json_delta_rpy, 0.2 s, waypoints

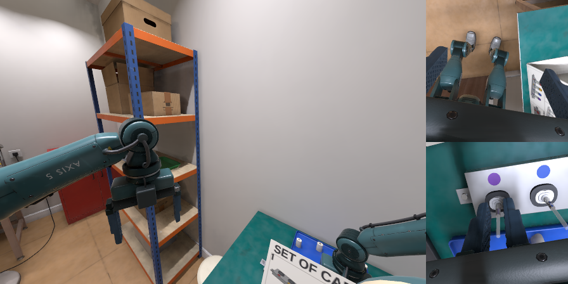R 204 -527 57, -1 1 -100, 90 44 0, 16. L 415 -44 372, 0 0 -100, 0 -100 0, 110. Base. Camera 112 -44 631, 86 -45 -24, -47 -88 0

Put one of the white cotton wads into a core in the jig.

{"right": {"position": {"x": 5.5, "y": -4.2, "z": 37.5}, "rotation": {"roll": -0.2, "pitch": -0.3, "yaw": -6.7}, "grip": 0.23}, "left": {"position": {"x": -0.1, "y": 0.2, "z": 0.1}}, "base": {"forward": 0.2, "left": 0.1, "turn_left": 0.0}}
